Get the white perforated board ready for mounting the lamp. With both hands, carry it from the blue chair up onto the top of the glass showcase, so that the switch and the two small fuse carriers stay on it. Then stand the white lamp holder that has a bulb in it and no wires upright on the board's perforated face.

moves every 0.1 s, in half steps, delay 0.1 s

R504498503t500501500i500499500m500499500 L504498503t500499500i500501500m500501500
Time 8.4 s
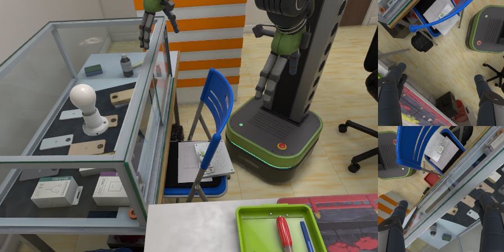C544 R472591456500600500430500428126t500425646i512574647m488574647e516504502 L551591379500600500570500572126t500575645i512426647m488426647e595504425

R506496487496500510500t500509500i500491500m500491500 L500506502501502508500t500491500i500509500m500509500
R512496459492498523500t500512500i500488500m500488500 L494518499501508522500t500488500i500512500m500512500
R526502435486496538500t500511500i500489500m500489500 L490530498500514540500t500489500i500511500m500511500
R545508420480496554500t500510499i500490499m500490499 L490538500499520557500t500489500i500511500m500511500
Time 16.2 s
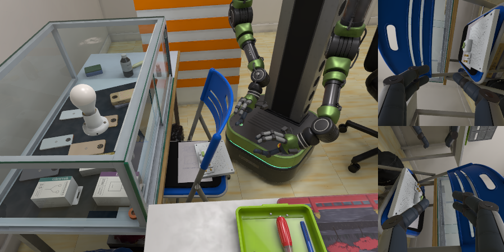C544 R543681446444500417500400500044t500468645i512530646m488530646e559619565 L556681406400500501500600500045t500532646i512469647m488469647e642620474

R502540500e499552506 L502540502e503554507
R500532502e499542506 L500532500e501544504
R500524502e499530504 L500522500e502530502
R500514502e500516500 L500514500e500516500
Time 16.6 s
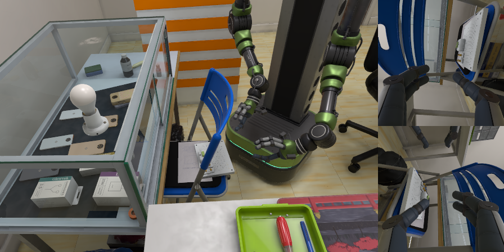C544 R543688446444500417500400500044t500468645i512530646m488530646e559628566 L556688406400500501500600500045t500532646i512469647m488469647e642629475

hold
hold
hold
hold
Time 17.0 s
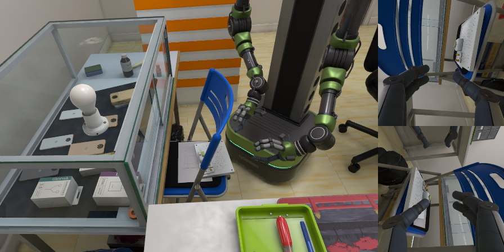C544 R543690446444500417500400500044t500468645i512530646m488530646e559630566 L556690406400500501500600500045t500532646i512469647m488469647e642631475

R502508500e500510498 L500508502e500508500
R502524500e500524498 L500522502e500524500
R502542502e500540498 L502540502e500540498
R500552502e500550498 L502550500e498550498
R500550502e500552500 L502550500e500552500
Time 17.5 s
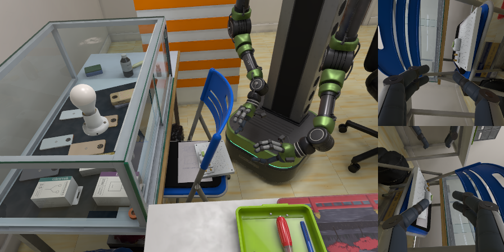C544 R543693446444500417500400500044t500468645i512530646m488530646e559633566 L556693406400500501500600500045t500532646i512469647m488469647e642634475

R500536500e500542502 L500536500e500542500
hold
hold
hold
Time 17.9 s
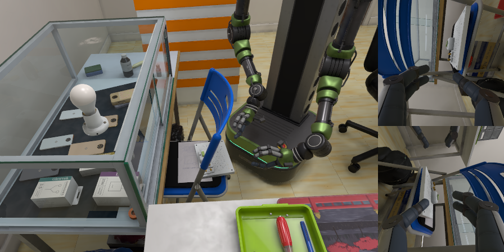C544 R543700446445500417500400500044t500468645i512530646m488530646e559640566 L556700406400500501500600500045t500532646i512469647m488469647e642642475

hold
R496522497500504502500t500505500i500495500m500495500 L493522507500498500500t500495500i500505500m500505500
R493544493500506502500 L484546512500494500500
R486562484500510500500t500505500 L472562514500492500500t500495500i500505500m500505500
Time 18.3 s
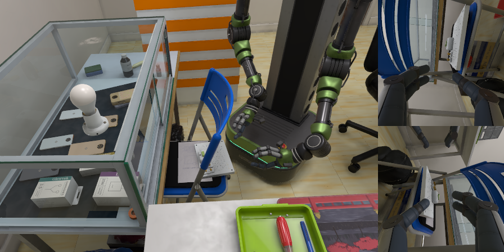C544 R543702446444500417500400500040t500470645i512528646m488528646e559640565 L556702406400500500500600500041t500530646i512471647m488471647e642642474

R480562475500510500500t500502500i500499500m500499500 L462564512500490498500t500498500i500501500m500501500
R471552465500508500500t500505499i500496499m500496499 L450550508498492498500t500494498i500504499m500504499
R466536456t500502500i500498500m500498500 L440536507498494498500t500498500i500503500m500503500
R463520452t500505499i500496500m500496500 L437520502t500495499i500503499m500503499
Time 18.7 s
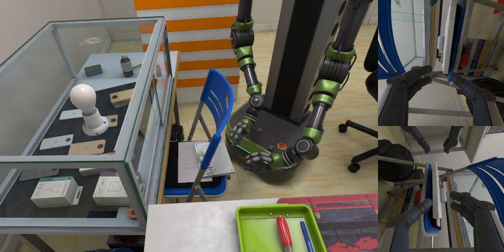C544 R539712442440499420501400500032t500475645i512524646m488524646e561641555 L549712408400500496500600500031t500524645i512475646m488475646e640642470

R463508454t500500501i500499501m500499501 L439510501t500501501i500501501m500501501
R468502459t500504499i500497499m500497499 L448502498
R473500465t500499500i500501500m500501500 L456498499
R480498473t500499500i500501500m500501500 L465498501
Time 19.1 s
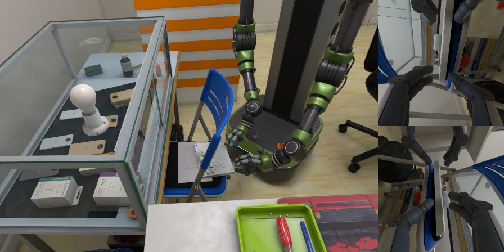C544 R533714434439499421501400500026t500478645i512522646m488522646e563642546 L539714408400500494500600500030t500524645i512477647m488477647e635641464

R483498479500502500500 L474498500
hold
hold
L498498500
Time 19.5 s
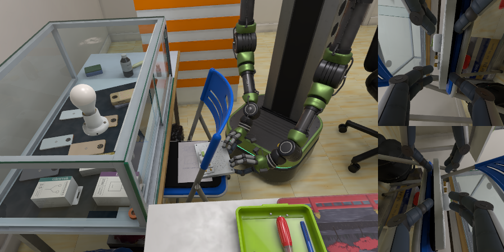C544 R531714431439500421501400500028t500477645i512523646m488523646e563641541 L535714408400500494500600500030t500524646i512477647m488477647e633641462

hold
Rt500498501
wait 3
Rt500497501 L500500498
hold
hold
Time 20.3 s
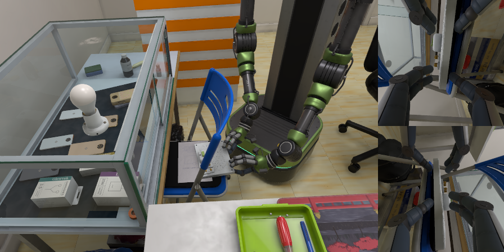C544 R531714431439500421500400500029t500477645i512523646m488523646e563641541 L535714407400501495501600500030t500524646i512477647m488477647e633641462

hold
Rt500502500i500496500m500496500 Lt500495500i500505500m500505500
Rt500504500 Li500506500m500506500
Rt500505500i500496500m500496500 Lt500494500i500506500m500506500
Rt500504500i500496500m500496500 Lt500495500i500506500m500506500
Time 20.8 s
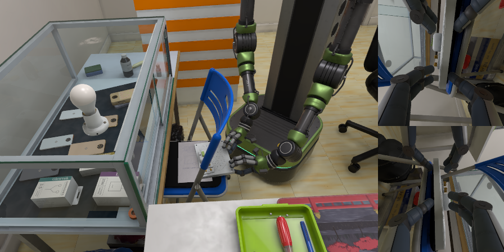C544 R530714431439500421500400500025t500479645i512521646m488521646e563641541 L535714407400501495501600500024t500521646i512480647m488480647e632641461

Rt500505500i500496500m500496500 Lt500495500i500506500m500506500
Rt500505500i500496500m500496500 Lt500494500i500506500m500506500
Rt500505500i500496500m500496500 Lt500494500i500506500m500506500
Rt500500501i500496500m500496500 Lt500499499i500504499m500507499
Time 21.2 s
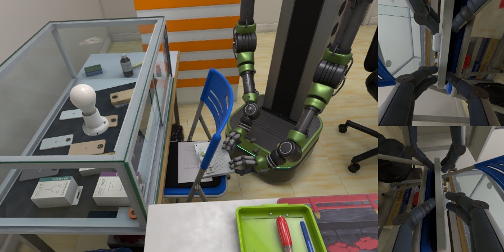C544 R530714431439500421500400500015t500484645i512516646m488516646e562641541 L535714407400501495501600500011t500516646i512487647m488487647e632641461

Rt500499500i500496500m500496500 Lt500492496i500508496m500508496
Ri500495500m500495500 Lt500483491i500514493m500513493
Ri500495500m500495500 Lt500475487i500517491m500517491
Ri500495500m500495500 Lt500477488i500515493m500515493
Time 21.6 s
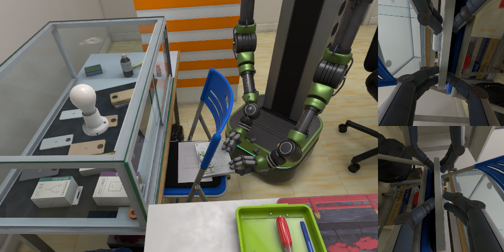C544 R530714431439500421501400500010t500484646i512512646m488512646e563641541 L535714407400500495500600500007t500514645i512490646m488490646e632641461

Ri500498500m500495500
Rt500504499i500498499m500498499
Rt500511496i500493497m500493497 Li500514495
Rt500518491i500487493m500487493
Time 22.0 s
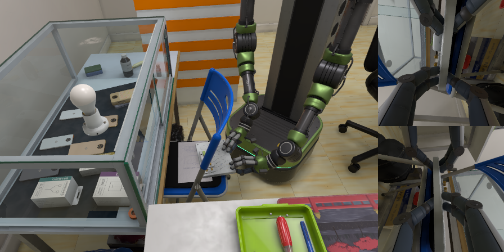C544 R530713430439499421501400500007t500485645i512509647m488509647e563641541 L535714407400500495500600500004t500513645i512491645m488491645e632640461

R500500502500500502500t500520489i500483491m500483491 L500498500500500500500
R500498502498500510500 L500498502498500510500
R500498502497500520500t500517492i500483492m500483492 L498496502499500520500
R500492502498500528500m500484493 L498492500497500530500
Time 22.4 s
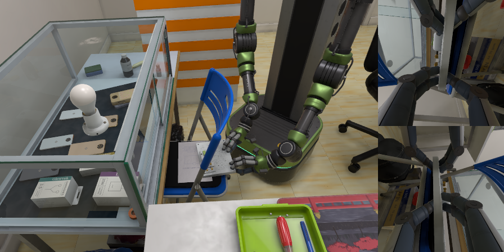C544 R530713430439498421503400501000t500491643i512507645m488507645e563641540 L535714407400498495498600499004t500513644i512491645m488491645e632640461

R500486502497500534500t500515493 L500486500495500532500
R500478500495500532500m500486493 L502480498493500529500
R502476502496500526500 L502476498494500523500t500484492i500513494
R502480500
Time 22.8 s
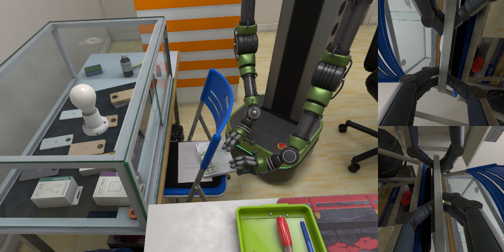C544 R530711430440486421520402503000t500491643i512508646m488504645e563641536 L534712408402481495481598497000t500508642i512492645m488493645e627639454

Ri500481490m500488494 Lt500487494i500515492m500515493
L500494502
hold
hold
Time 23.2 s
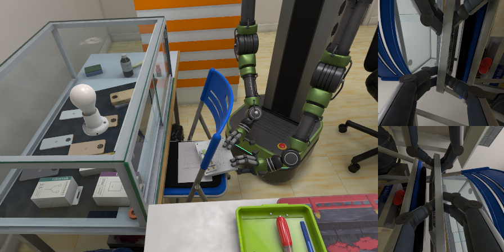C544 R530709430441481421526403504000t500491643i512509646m488504645e563641535 L535709407403475495475597496000t500507642i512492646m488492645e626638452

hold
hold
Ri500480489
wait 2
R516488488500500502500 L518488491500498502500
R536476477499498504500 L538476479500496502500
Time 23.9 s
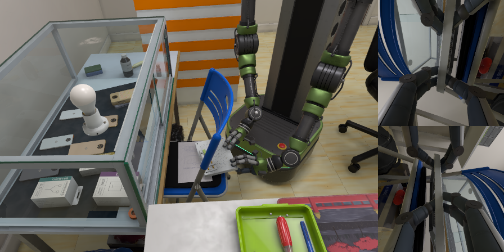C544 R530709430441481421526403504000t500491643i512508646m488504645e563641535 L535709407403475495475597496000t500507642i512492646m488492645e626638453

R561460461499496504500 L562460465499496504500
R578448453501494506500 L582448454499494506500t500487495i500516492
R592436441501494506500 L598436444501494506500
R601426437501492506500 L606426440501492506500
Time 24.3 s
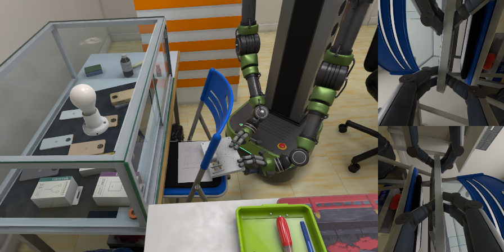C544 R539704425443480420527404505000t500491643i512508646m488504645e565640534 L543704402404473493473596496000t500507642i512492646m488492645e633640458

R603416433 L609416436
R603410433500492502500 L607408436499494504500
R597402434500492502500i500479489m500489495 L601400437500494502500
R589394437500492502500 L594392440500492502500
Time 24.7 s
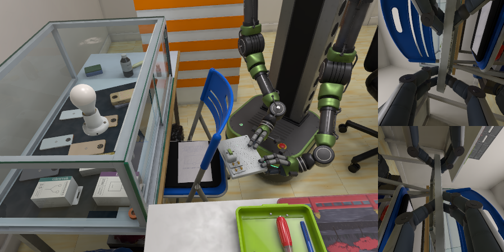C544 R556691414446479418529405505000t500491643i512508646m488504645e568639530 L561691391405471490472596495000t500507642i512492646m488492645e640641466

R580384440 L584382442
R572376442500494500500 L573374445500494502500
R561368447 L563366447
R550362451500496500500 L552360451500496502500
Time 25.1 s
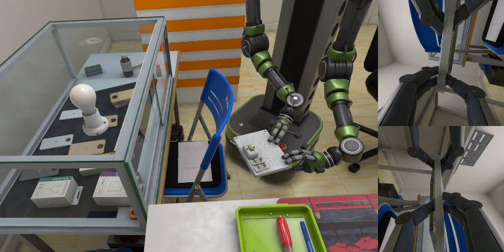C544 R571670402450479416529405506000t500491643i512508646m488504645e572638526 L577670380405471486472596494000t500507643i512492646m488492646e641642470

R539356455 L541354456
R530352460t500514494i500478488 L528350460t500488494i500517491m500515492
R517350466 L513346466498502502500
R504348472500502502500 L498346471498504502500
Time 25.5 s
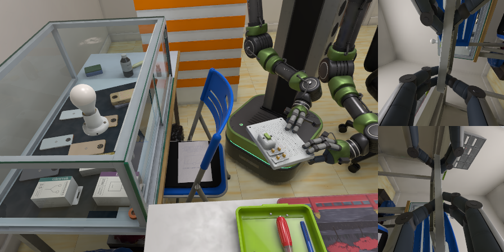C544 R578646395451479416529405506000t500491643i512508646m488504645e575636521 L584646372406471484472596494000t500507642i512492646m488492645e641641467

R485350481500506502500 L479346481498506502500
R467354489500508502500 L459350488500508502500
R443364499498510500500 L433362500500510500500
R424378510498512500500 L412376509500512500500
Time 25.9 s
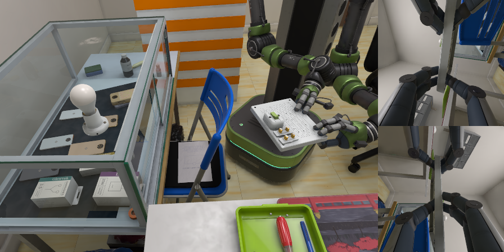C544 R576624391449479417530405506000t500490643i512508646m488504645e576635517 L581624368405471487471596494000t500507642i512492646m488492645e641641461

R402396521500514500500 L390396519500514500500
R386412529500514502500 L374412527500514502500
R375430533500512502500 L365430534498512502500t500489496i500517491m500516492
R369444538500512502500 L359444537498512502500
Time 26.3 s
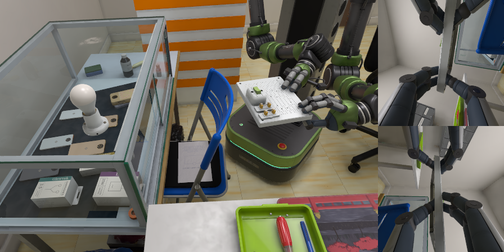C544 R561605394443479421529404503000t500490643i512508646m488504645e574634514 L565606370404471494471596497000t500507642i512492645m488492645e638639452

R366456540500512500500 L356454541500510500500
R364464544500512500500 L354462542500510500500
R362472543500510502500 L354470544500510500500
R361478545500510502500i500478487m500490496 L353476546500510500500
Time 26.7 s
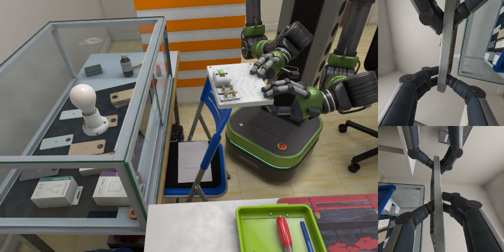C544 R539597400438479425530405501000t500490643i512508646m488504645e568635515 L541597376404471500471596498000t500508643i512492645m488493645e630637446

R359482545498510502500 L351482548500510500500
R359486545498510500500 L351486548500510500500
R358492545500510500500 L351490548498510500500
R358496545500510500500 L351494546498508500500
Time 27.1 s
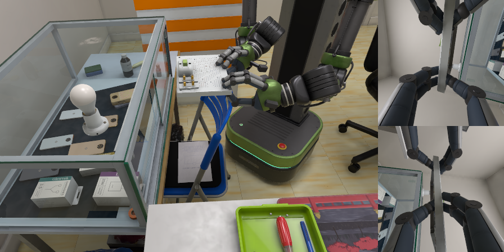C544 R516593407433479428530405500000t500490643i512508646m488504645e561636518 L516594383405470506470595500000t500508643i512492645m488493645e619634442

R358502543500508500500 L349500546498508500500
R358506541500508500500 L352506544500508500500
R365510538500508500500 L358510539
R376514531 L371514535500506498500
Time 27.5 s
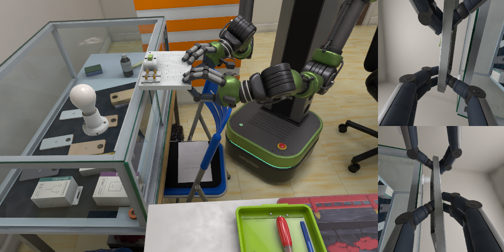C544 R489593415429479432530405498000t500490643i512508646m488504645e553637521 L488594391405470512470595502000t500508643i512492645m488493645e603626438

R395516524500506500500 L392514528
R418514520 L418512522498504500500
R450508512 L449508514
Rt500514494i500477486m500490495
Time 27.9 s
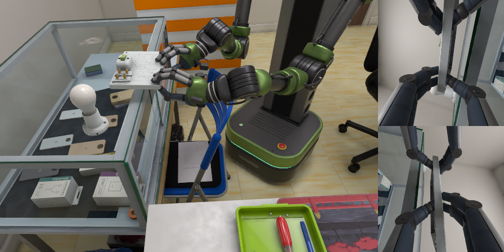C544 R473595419427479435530405498000t500490643i512508646m488504645e549636521 L471596395406470514470596503000t500508643i512492645m488493645e595621437

R492502501
hold
hold
L502502500
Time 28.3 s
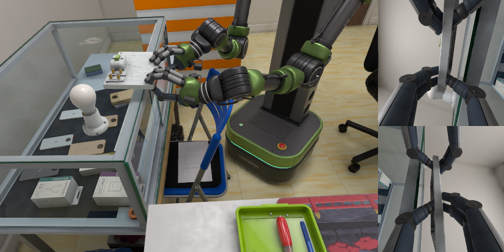C544 R470595420427479435530405498000t500490643i512507646m488504645e548636521 L468596396406470515470595502000t500508643i512492645m488493645e593620437

R502506498500498498500 L504506501501498496500
R502516498499496492500 L506514501499496492500
R500526498498494490500 L506524499498494488500
R500530498498494490500 L506528499498494488500
R500530498 L506528501497496491500
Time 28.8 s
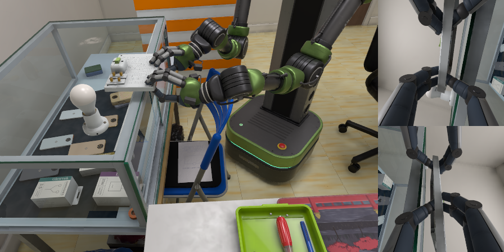C544 R470598419428481434526403499000t500490643i512507646m488504645e548637522 L468599396404475513475597501000t500508643i512492645m488493645e593621438

R500526498499498496500 L504524501
R500522498500498498500 L504520501t500489496i500518490m500516491
R500516498 L502514500
hold
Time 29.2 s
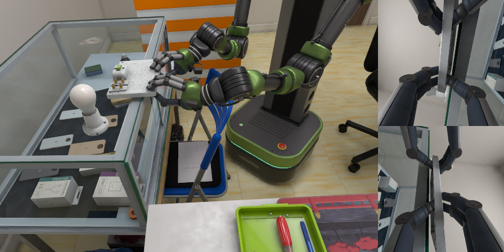C544 R469602419428483433524403500000t500490643i512507646m488504645e549637523 L468602396403477512477597501000t500508643i512492645m488493645e594621438

R502506498
L504502503
hold
hold
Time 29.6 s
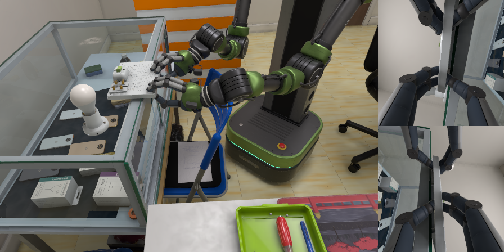C544 R469603419428483433524403499000t500490643i512507646m488504645e549637524 L468603396403477512477597500000t500508643i512493645m488493645e594621438

hold
Rt500507498i500487494m500495498 Lt500494498i500509496m500508496
Rt500501500i500499500m500499500 Lt500499500i500501500m500500501
Rt500499500i500501500m500501500 Lt500502500i500499500m500498500
Rt500497500i500503500m500503500 L504502501t500503500i500497500m500498500
Rt500496499i500503499m500504499 Lt500504499i500497499m500497499
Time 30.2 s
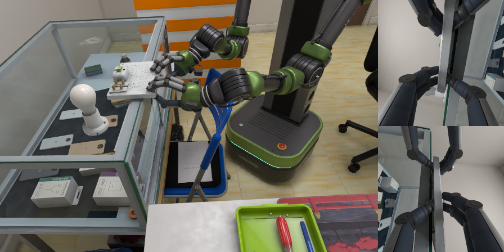C544 R470603419428483432524403499002t500489644i512509647m488505646e549637524 L468603396403477512477597500002t500510644i512491646m488491646e594621438

Rt500491500i500510499m500513500 L504502499t500509501i500491500m500491500
Rt500480501i500517500m500520501 Lt500517502i500483501m500483501
Rt500483502 Lm500484501
Rt500492501m500512501
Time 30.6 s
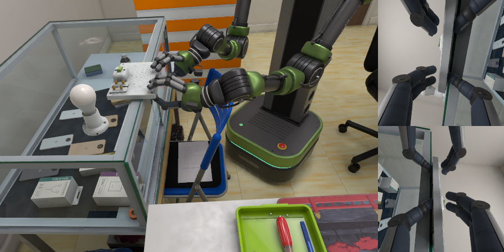C544 R469603419428483432524403500028t500475644i512521646m488519646e549637524 L469604396403477512477597500025t500522645i512480646m488480646e594621438

Rt500499501 Li500495500
Ri500502500 Lt500502500
Lm500499500
hold
R502498502
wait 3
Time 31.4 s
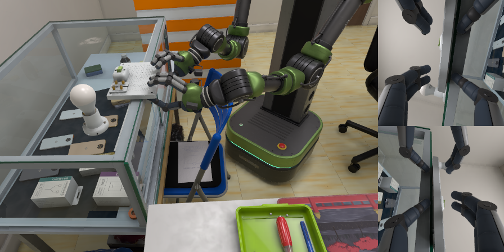C544 R469603419428483432524403499039t500471646i512528646m488527646e549637524 L469604396403477512477597500039t500529645i512472647m488472647e594621438

hold
R502498502
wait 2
R537496498489506492500t500492500i500509500m500509500 L531492493t500508500i500492500m500491500
R570494495478512484500t500483500i500517500m500517500 L564484481t500510500i500490500m500490500
R587490489460522472500t500484500i500517500m500517500 L591468463m500491500
R577488486445530461500i500511500 L601452447
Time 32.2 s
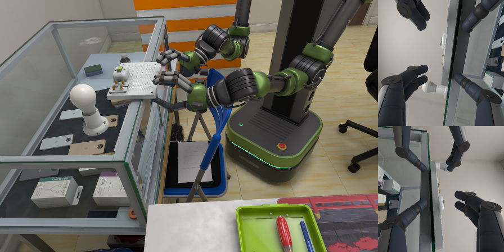C544 R476603419425482437518402506060t500461646i512538647m488538647e551637524 L474603394403478512477597500054t500536645i512465647m488465647e597623438

R555488484436536454500 L596440430500500500500
R539488486433540451500 L589438419
R526488486433540449500 L581440409
R518488487433540449500 L573444404
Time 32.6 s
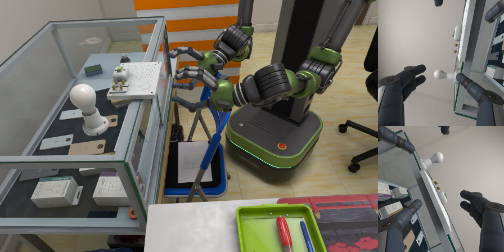C544 R485601417409485460498408539074t500454646i512545646m488545647e554636519 L490594382403478512478597501059t500539645i512462647m488463647e603624434

R512490488431540449500 L565456405
R508492489431540451500 L556468413
R506494489431540451500 L537484441
R502494490431538451500
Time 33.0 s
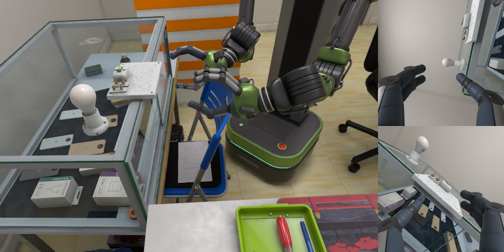C544 R486600415401503485487433573074t500454646i512545646m488545647e554632509 L501587366403478512478597500059t500539645i512462647m488462647e605619424

R493496491431538451500
R483498493433538451500
R464504495440534456500
R450508496451528462500
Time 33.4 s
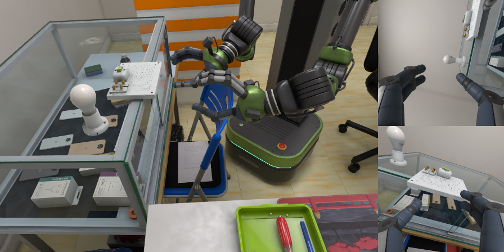C544 R485600413404528501492470595074t500454646i512545646m488545647e552627500 L502586364403478512477597501059t500539645i512462647m488462647e605618421

R449508500467518475500
R459504502
R471500504
R475498504
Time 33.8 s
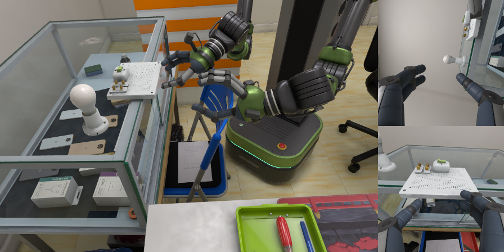C544 R477602413409542505500488599074t500454646i512545646m488545647e548624497 L502586364403478512478597501059t500539645i512462647m488462647e605618422

R471498504
R465498505
R457498503
R451498505
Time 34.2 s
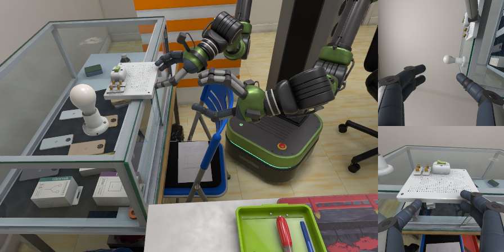C544 R471602413409542505500488599074t500454646i512545646m488545647e545623496 L502586364403478512477597501059t500539645i512462647m488462647e605618422

R444498506
R443498505
R441498505
R443498505
